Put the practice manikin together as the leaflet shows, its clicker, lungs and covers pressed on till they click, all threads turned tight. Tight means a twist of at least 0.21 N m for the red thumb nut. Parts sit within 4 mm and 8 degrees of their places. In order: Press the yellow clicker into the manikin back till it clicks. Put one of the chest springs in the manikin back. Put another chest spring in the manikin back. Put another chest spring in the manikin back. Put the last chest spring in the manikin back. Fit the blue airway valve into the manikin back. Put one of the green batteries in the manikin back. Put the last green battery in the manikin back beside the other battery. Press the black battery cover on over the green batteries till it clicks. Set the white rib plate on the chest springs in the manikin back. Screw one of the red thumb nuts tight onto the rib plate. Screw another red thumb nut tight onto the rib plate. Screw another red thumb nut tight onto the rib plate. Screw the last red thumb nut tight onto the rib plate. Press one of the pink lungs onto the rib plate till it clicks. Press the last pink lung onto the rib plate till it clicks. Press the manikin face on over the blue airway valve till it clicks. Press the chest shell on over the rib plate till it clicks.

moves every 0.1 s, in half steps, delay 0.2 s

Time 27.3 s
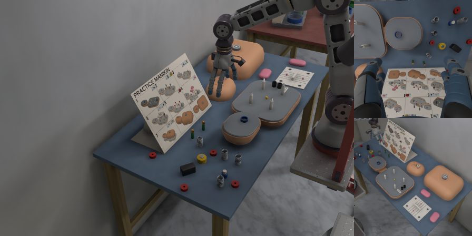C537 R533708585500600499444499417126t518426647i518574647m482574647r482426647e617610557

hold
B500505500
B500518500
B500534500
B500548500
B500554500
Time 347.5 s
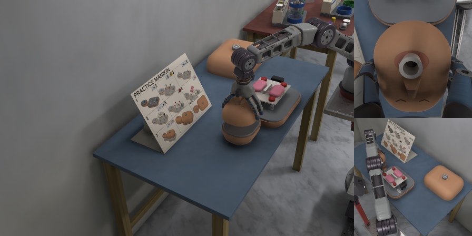C537 R555741583505600507582500443126t518421643i518579644m482579643r482420643e636673623

hold
hold
hold
R502504500504500501500
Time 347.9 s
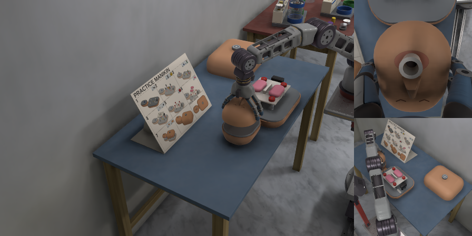C537 R555742583505600506582499443126t518421643i518579644m482579643r482420643e636673623

R506508501506502499500
R504520501
R502532500502500500500
R500544500
R502546500
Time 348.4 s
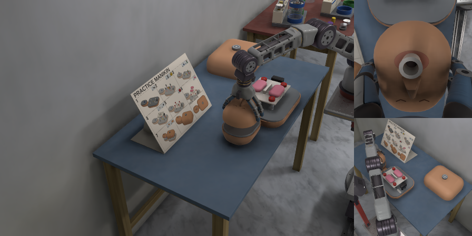C537 R556743583505599509581501442126t518421643i518579644m482579643r482420643e636674622

R500540500t500522506i500465508r500542509
R500528500
R500522500
R500516500
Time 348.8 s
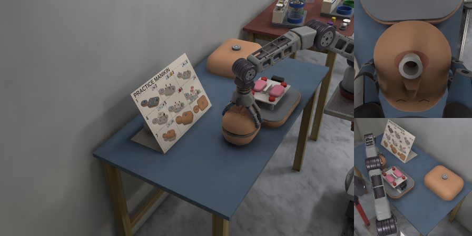C537 R556752583505599509582501442126t518421643i518579644m482579643r482420643e636675621

R500508500
R500502500
hold
hold
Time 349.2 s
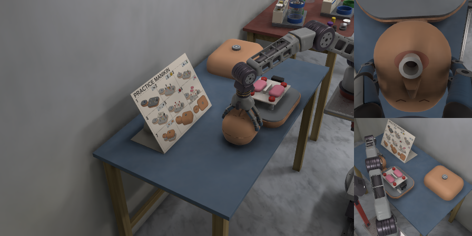C537 R556756583505599509582502442126t518421643i518579644m482579643r482420643e636675621

R500506500
R500514500
R500520500
R500526500
R500532500
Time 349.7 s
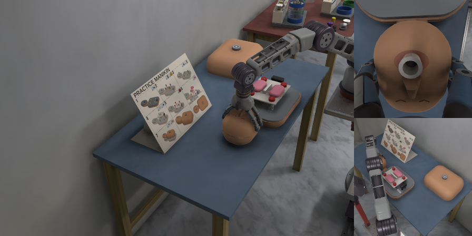C537 R556756583505599509582501442126t518421643i518579644m482579643r482420643e635676621

R500538500i500461508m500461508r500540508
R502538500
hold
hold
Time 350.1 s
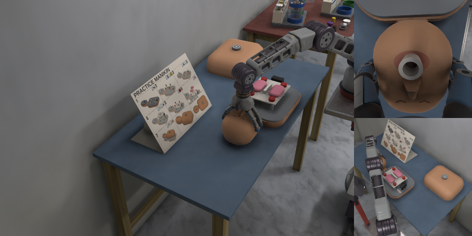C537 R555757583505600508582501442126t518421643i518579643m482579643r482420643e635676621

hold
R500526500
R500516500
R500508500
R500500500
R500496500
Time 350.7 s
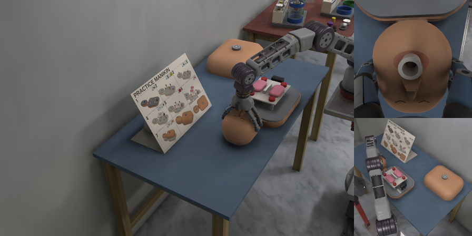C537 R556757583505600508582500442126t518420643i518578644m482578643r482419642e635676621

R498494500
hold
hold
R500496500t500516505i500472508m500472508r500530509
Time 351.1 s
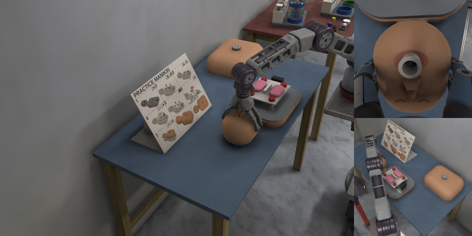C537 R556756583506599509582500442126t518420643i518578644m482578643r482420643e635676621

R500498500t500505502i500491504m500491504r500510504
R500500500t500499500i500501500m500501500r500499500
R500498500r500499499
R500484500t500499499i500500499m500500499r500499499
R500464500t500499499i500500499m500500499
R500438500t500497498i500503498m500502498r500497498
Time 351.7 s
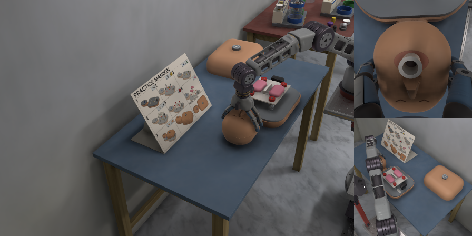C537 R556756583505599509582501442126t518419642i518580643m482581643r482418642e635676621

R500422500t500493495i500508495m500508495r500493495
R500416500t500490493i500511493m500512493r500489493
R500422500
R500440500i500506496m500506496r500496497
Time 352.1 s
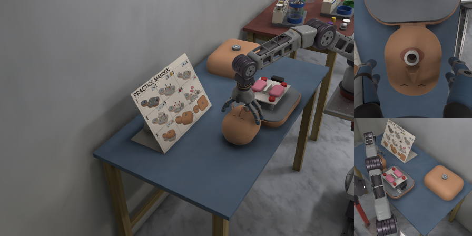C537 R555745583505599509582502442126t518416640i518582641m482582641r482416640e636674622

R500458500
R500480500
hold
hold
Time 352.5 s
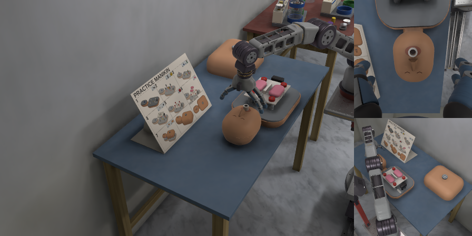C537 R555732583505599509582502442126t518408635i518591636m482592635r482408635e637673622

hold
R500500500
R501500513t500504503i500495503m500497502r500503502
R503502533t500508506i500492506m500493505r500507505
R507504561500502500500t500511507i500489507m500490507r500510507
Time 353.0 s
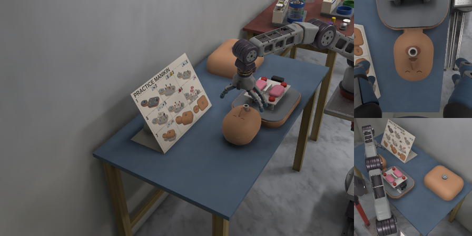C537 R555731583505599509582501442126t518408634i518592635m482592635r482408635e636674622

R510506586500504500500t500511508i500488508m500489508r500511508
R512506603500506502500t500511507i500488507m500489507r500511507
R513506611498510502500t500509505i500489505m500489506r500511506
R512506613498512502500t500509502i500489502m500488503r500512503
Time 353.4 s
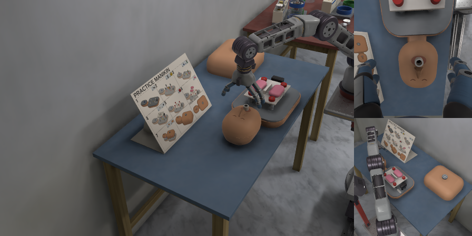C537 R557732594505599509581501441126t518418642i518582642m482584641r482417641e640665628

R510508615500512502500t500507501i500489501m500488502r500512502
R512506613500512502500i500489500m500490501r500510501
R513506611500512502500t500503500i500490500m500491500r500509500
R513506611500512502500t500504500i500489500m500490500r500510500
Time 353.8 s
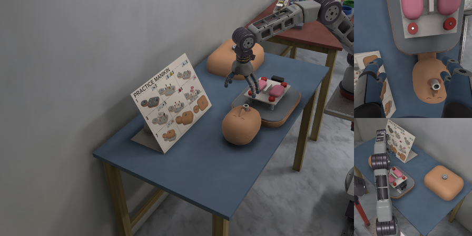C537 R559733617504600508576502435122t518430647i518568647m482569646r482431647e646654641

R511508611500512502500t500507500i500489500m500489500r500511500
R512508613500512502500t500509500i500489500m500489500r500511500
R512508613500514502500t500510500i500489500m500489500r500511500
R512506613500514502500t500509500i500488500m500488500r500511500
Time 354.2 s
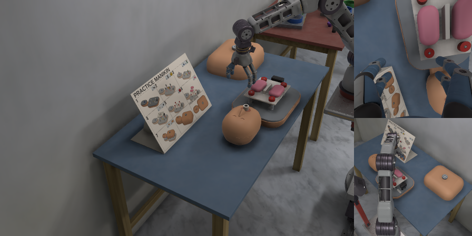C537 R561735640503600506570502429103t518435647i518555647m482557647r482443647e650647652

R512506613498512502500t500509500i500488500m500488500r500511500
R513506611498512502500t500509500i500490500m500488500r500511500
R511508611500512502500t500509500i500495500m500495500r500505500
R511506611500512502500t500509500i500497500m500495500r500505500
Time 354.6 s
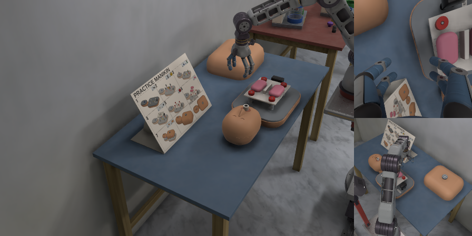C537 R563736663502600505564502423078t518447647i518541647m482544647r482456647e653644662

R512506613500512500500t500510500m500497500r500504500
R512506613500514500500t500509500
R510508613500514502500t500504499i500491499m500490499r500509499
R511508611500512502500i500499500m500499500r500501500
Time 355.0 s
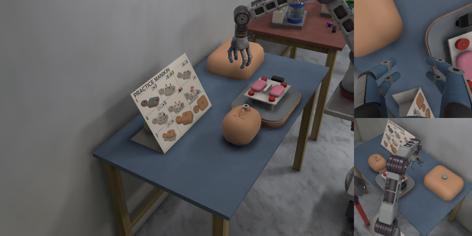C537 R566738686502600503557502418061t518459647i518536647m482537647r482463647e654644672

R513508611498512502500t500502500i500498500m500498500r500502500
R513508611498512502500i500504500m500504500r500497500
R512506613500514502500
R510506613500512500500m500502500
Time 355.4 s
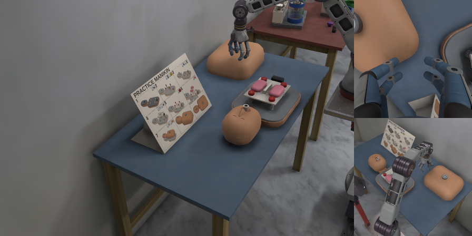C537 R568739709501600502549501413053t518463646i518532647m482533647r482467647e654645682

R510508613500512500500
R511508609500510502500
R512506605500506502500
R509504590500504500500
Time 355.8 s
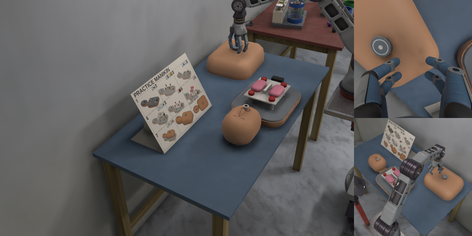C537 R570741732501600500541500409054t518465647i518535646m482535646r482465647e653650693

R506504567
R504502540
hold
hold
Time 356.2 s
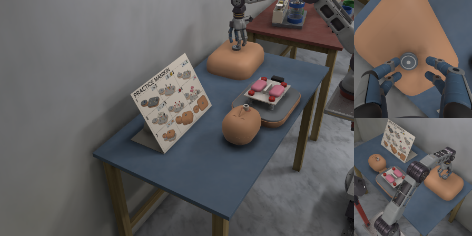C537 R572742750500600500538500407054t518465647i518535646m482535646r482465647e651655703

R500500500
hold
hold
hold
R497518497
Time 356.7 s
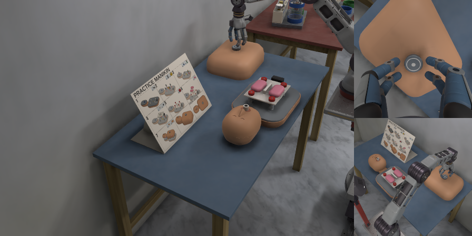C537 R572742753500600500538500407054t518465647i518535646m482535646r482465647e651656704

R495536495
R495542495
R497530497
R498516500
R500506500
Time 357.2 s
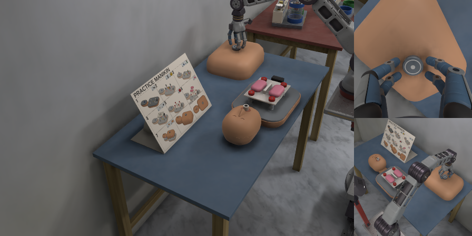C537 R572747752500600500538500407054t518465647i518535646m482535646r482465647e650657704

hold
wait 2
R500502500t500504500i500497500m500497500r500503500
R500504500t500507500i500493500m500493500r500507500
R500504500t500510500i500490500m500490500r500510500
